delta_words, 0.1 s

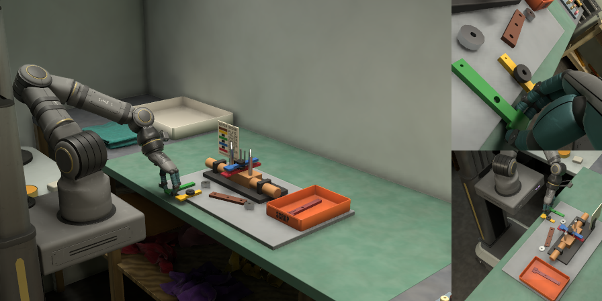R -167 689 1557, 0 100 0, 67 0 -75, 21, tips 13 23 104, 20 56 105, 6 56 105. Base. Camera 711, 0 34 94, 100 1 0

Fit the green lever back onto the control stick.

R close 15t502519494i499490497m500491497 B500500500
